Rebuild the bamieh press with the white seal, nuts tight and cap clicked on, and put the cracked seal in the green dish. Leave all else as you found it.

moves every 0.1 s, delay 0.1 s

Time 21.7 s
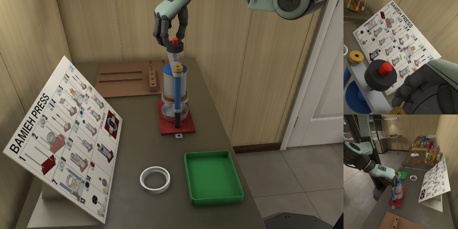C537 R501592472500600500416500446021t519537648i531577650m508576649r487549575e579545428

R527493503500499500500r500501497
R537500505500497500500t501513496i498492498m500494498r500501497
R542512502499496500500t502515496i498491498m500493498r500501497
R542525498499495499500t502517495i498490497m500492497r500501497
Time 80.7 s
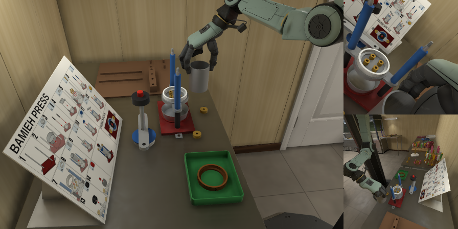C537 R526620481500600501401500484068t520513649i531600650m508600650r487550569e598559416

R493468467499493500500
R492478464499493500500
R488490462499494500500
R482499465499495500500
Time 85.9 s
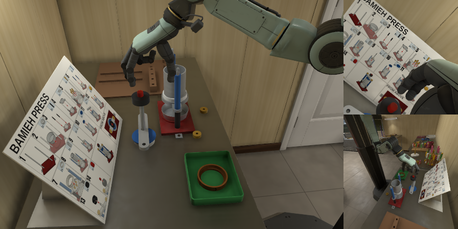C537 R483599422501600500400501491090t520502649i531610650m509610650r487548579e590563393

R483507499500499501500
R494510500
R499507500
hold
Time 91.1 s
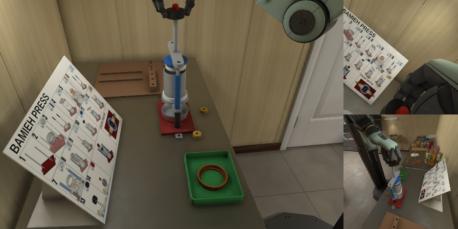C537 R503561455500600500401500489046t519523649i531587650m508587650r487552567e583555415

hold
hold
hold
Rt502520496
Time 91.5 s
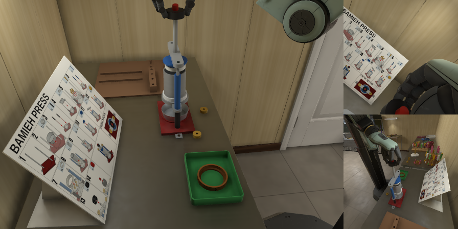C537 R503561455500600500401500489046t519523649i531587650m508587650r487552567e583555415

hold
hold
hold
R500498500
R500499500500501500500
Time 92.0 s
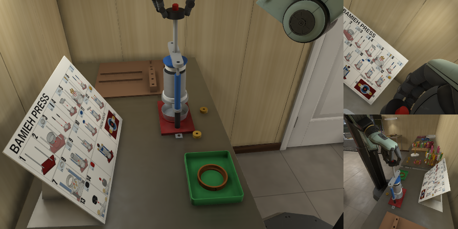C537 R503561455500600500401500489046t520522649i531587650m508587650r487552567e583555415

R500501500
R500502500
R500504500
R501505499
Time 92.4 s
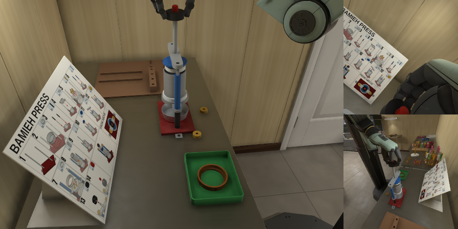C537 R503562455500600500400500490046t520522649i531587650m508587650r487552567e583555414

R501504499
R500503500
R500502500
hold
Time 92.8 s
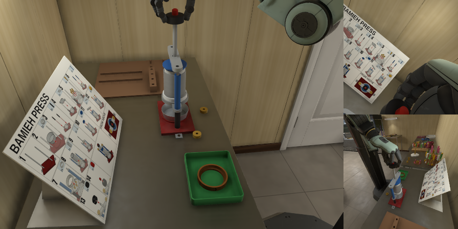C537 R503565455500600500400500490046t520522649i531587650m508587650r487552567e584556413

R501499500
hold
hold
hold
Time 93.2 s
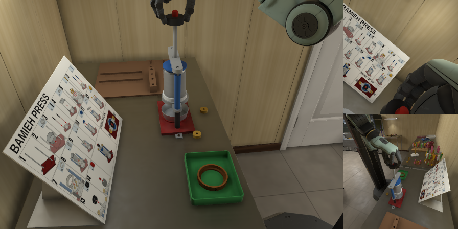C537 R503566455500600500400500490046t520522649i531587650m508587650r487552567e584556413

hold
hold
R501497499
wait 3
R500502499
R500507499
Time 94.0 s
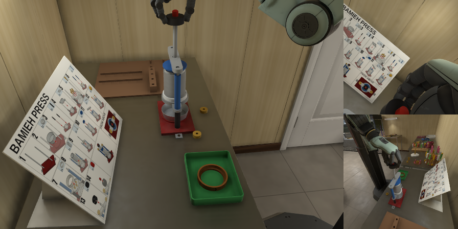C537 R503566455500600500400500490046t520522649i531587650m508587650r487552567e584556413

R501510500
R501510500
R501513500
R501517499
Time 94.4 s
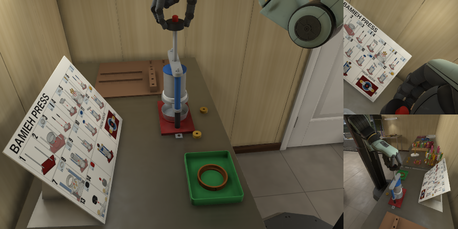C537 R503571455500600500400500490046t520522649i531587650m508587650r487552567e586557411

R500521500
R500522500
R500522499
R501519499
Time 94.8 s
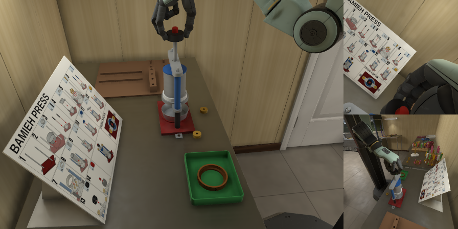C537 R503579455500600500400500490046t520522649i531587650m508587650r487552567e588559409

R501514500
R501509500
R500503500
R500500500
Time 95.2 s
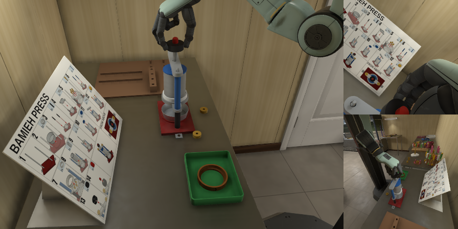C537 R503587455500600500400500490046t520522649i531587650m508587650r487552567e590560407

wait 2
Rt501510499i499494499m500495499
Rt499500500i500499500m500499500
Rt500499500i500501500m500501500
R500500499
Rt501500500i500501500m500501500
R500499500i500501500m500501500
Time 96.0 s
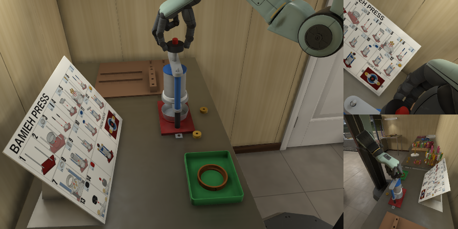C537 R503587455500600500400500490050t519520649i531589650m508588650r487552567e590560407

R500494500t500496500i500506500m500506500r500500501
R500488500t500494500i500508500m500508500r500498505
R499480500t500496500i500505500m500506500r500498506
R499474500t500499500r500499506
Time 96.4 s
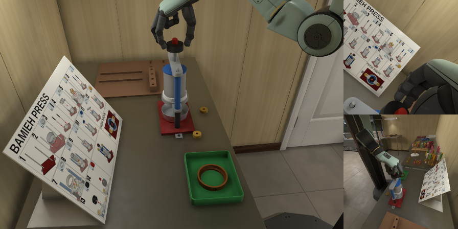C537 R503584455500600500400500490057t520517649i531594650m508593650r487551568e590560408

R506478500r500499507
R515485502500499500500t500501500r500499506
R529492504500496500500r500498505
R540496505500493500500
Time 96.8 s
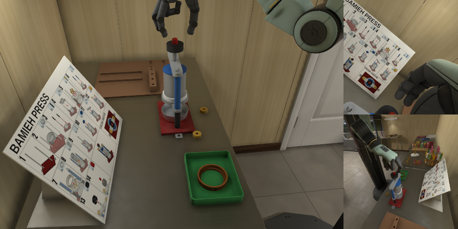C537 R507575455499600501401500489061t520516649i531596650m508596650r487549578e591559410

R546503504499491500500
R547511501499490499500
R542524494500488499500
R534536487500486499500
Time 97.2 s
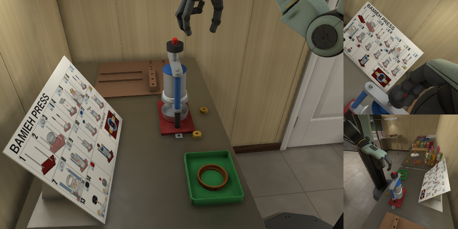C537 R525576456499600500403499477061t520516649i531596650m508596650r487548580e598562408

R524544483500485499500
R516547481500484499500
R509548480500484499500
R503548479500484499500
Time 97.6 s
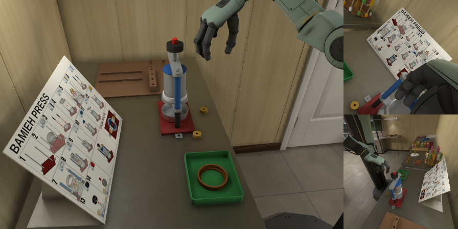C537 R537597448499600500412500453061t520516649i531596650m508596650r487548580e607566398

R497547478500484499500
R491546478500484500500
R485544478500485500500
R480543478500486500500
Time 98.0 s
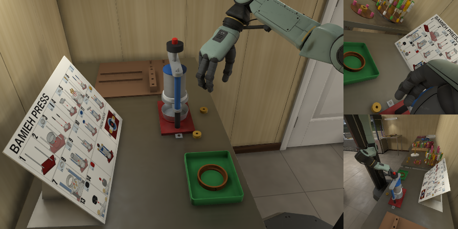C537 R535616440500600500424500434061t520516649i531596650m508596650r487548580e607567396

R477542479500487501500
R477541480500489501500
R480538483500491501500
R484535487500493501500
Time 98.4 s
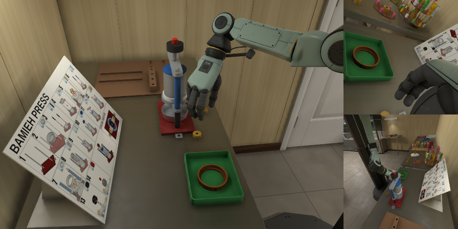C537 R525637429500600500441500419061t520516649i531596650m508596650r487548580e598565399

R491527493
R497518498
R500508500
R501502500500500500500
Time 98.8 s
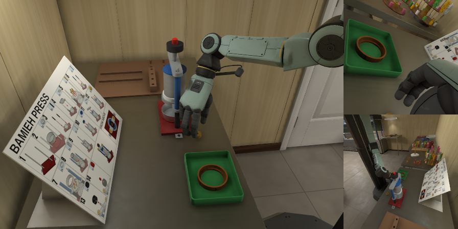C537 R521648426500600500445500417061t520516649i531596650m508596650r487548580e595563401

hold
hold
hold
hold
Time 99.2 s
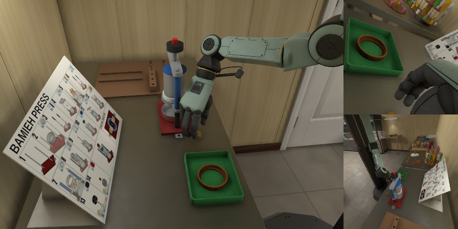C537 R521648426500600500445500417061t520516649i531596650m508596650r487548580e595563401

R499500500
hold
hold
R500500501
hold
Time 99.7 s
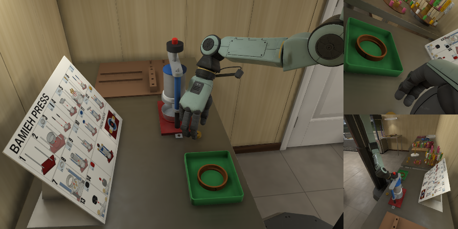C537 R521649426500600500445500417061t520516649i531596650m508596650r487548580e594563401

hold
R500504500t500504500i499496500m500496500
R501508500t500507500i499492500m500492500
R501511501t500510500i500489500m500489500
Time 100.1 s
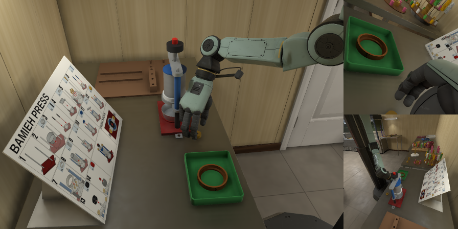C537 R521650427500600500445500417057t520518649i531594650m508594650r487548580e594563401

R500512501t500511500i500489500m500489500
R500509500t500511500i500489500m500489500
R500505499t500510500i500493500
R500502500t499509500i500493500m500494500
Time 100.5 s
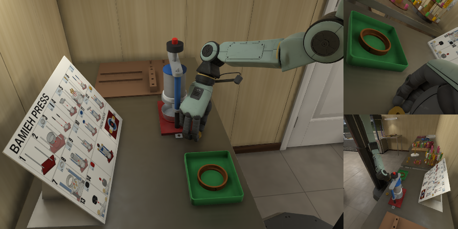C537 R522654427500600500445500417031t520530649i531580650m508580650r487548580e592562403

Rt499504499i500495499m500495499
Rt500500499i500498499m500498499
Rt501507497i499495498m500496498r500501499
Rt502515496i499493498m499494498r500500496
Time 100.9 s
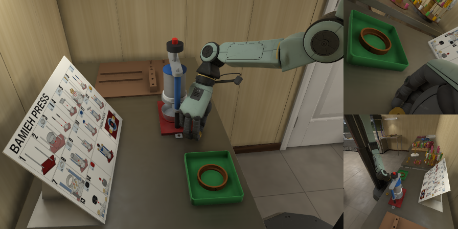C537 R521655427500600500445500417024t519533649i531576650m508576650r487548580e592562403

Rt502520494i499491497m499493497
Rt502518495r500500496
R500499500i498490497m500493497r500500497
R499494500r500500497
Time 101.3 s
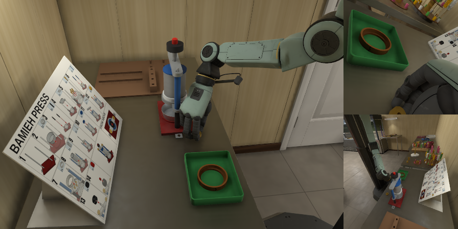C537 R521654427500600500445500417020t520536648i531576650m508575649r487548575e592562403

R500488500r500500497
R507482500r500501497
R517478501
R528480503r500501497
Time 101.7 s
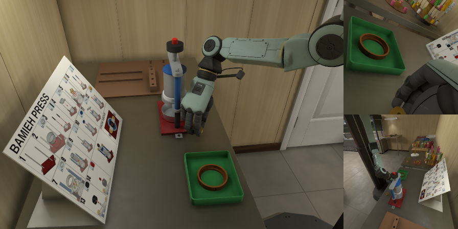C537 R523648427500600500445500417020t520536648i530576650m508575649r487549571e595563401

R535483504
R529478505500500500500
R517470505r500501498
R502461505
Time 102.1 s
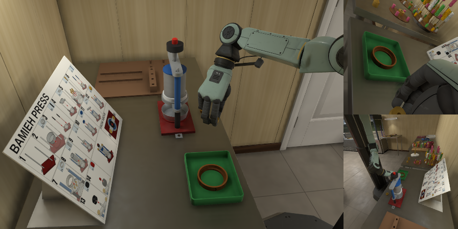C537 R537636429499600500444500417020t520536648i530576650m508575649r487550569e606567394

R491454505
R482452505r500501500
R478453505
R476454505
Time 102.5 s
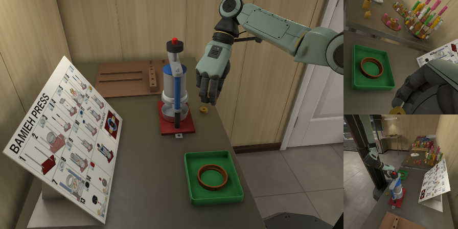C537 R531618431499600501445500417020t520536648i530576650m508575649r487551567e604566396

R474456505
R472457506
R470460507
R468466507
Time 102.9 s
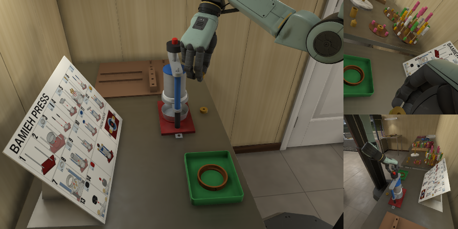C537 R518597434500600500445500417020t520536648i530576650m508575649r487551568e591561405

R467473506
R472484505
R479495504
R489505502
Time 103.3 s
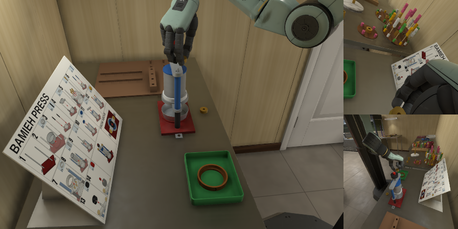C537 R507589436500600500445500417020t520536648i530576650m508575649r487551568e583556411

R497511501
R501508500
R501503500
R500500500
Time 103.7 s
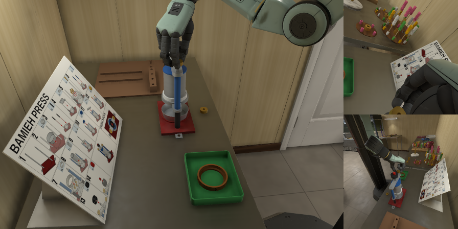C537 R505592437500600500445500417020t520536648i530576650m508575649r487551568e581555411

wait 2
R501500500
R501501500
R500502500
R500503500
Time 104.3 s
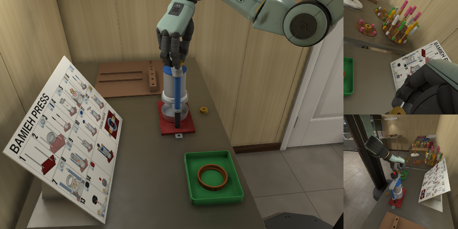C537 R505592437500600500445500417020t520536648i530576650m508575649r487551568e581555411

R500504500
R500505500
R500504500
R501504500
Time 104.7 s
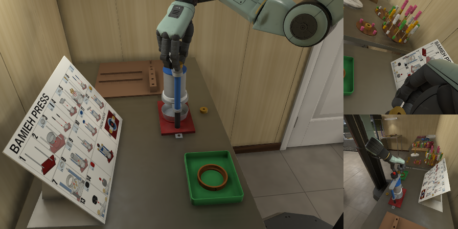C537 R505595437500600500445500417020t520536648i530576650m508575649r487551568e582556411

hold
hold
R500500501500503500500
R500500501500508500500
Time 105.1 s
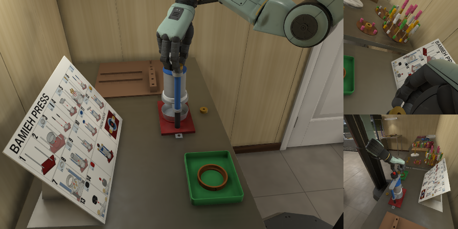C537 R505595437500600500444500417020t520536648i530576650m508575649r487551568e582556411

R500500500500512500500
R500500500500515500500
R501501500500517500500
R500501500501517500500t502514496m500495498
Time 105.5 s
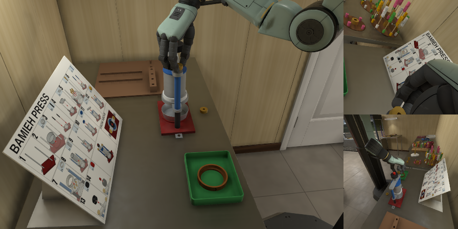C537 R505595437500600500429500430020t520536648i530576650m508575649r487551568e587559407

R500500500501517500500t502515496m500494498
R500500500500516500500t502517495i499489497m500493498
R500501500500513500500t502514496i499491497m500495498
R500501500500509500500t502515496i499490497m500494498
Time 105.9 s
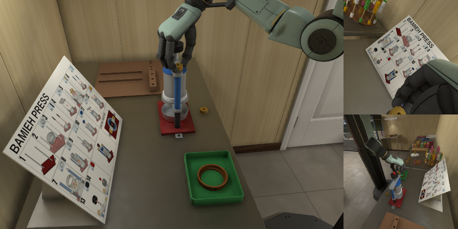C537 R505595437500600500414500450020t519536648i531576650m508575649r487551568e592562402

R501500500500505500500t502516496
Rt502517495m499493497
Rt503517495i498490497
hold
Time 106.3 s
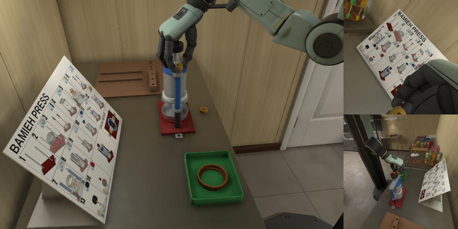C537 R505595437500600500410500456020t519536648i531576650m508575649r487551568e593563401

Rt502513497i498492498m500495498
R499501500t501504499i500497499m500498499
R499501499t500499500i501500500m501500500
R498500494i500501500m500501500
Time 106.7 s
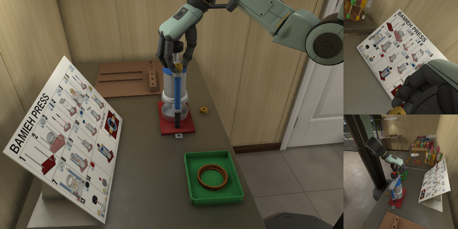C537 R505595436500600500410500455021t519535648i531576650m508575649r487551568e593563401

R496500487t500500499i500501500m500501500
R490500480501497500500t501501500i500502500m500502500
R483500476501495500500t502502499i500504500m500504500
R476500484500494501500t501502499i500507500m500508500r500499503
